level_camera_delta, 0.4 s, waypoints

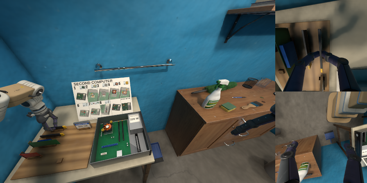R 393 285 149, 0 100 0, -99 0 11, 126, tips 0 -74 146, 0 74 147. L -553 559 343, 1 100 -6, -12 6 99, 0, tips 0 7 145, 0 -9 145. Base. Camera 1394, 0 61 80, 100 0 0

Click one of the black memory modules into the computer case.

R500500500i500500500 L519427499500492500500t500479488i500532480 B500500500
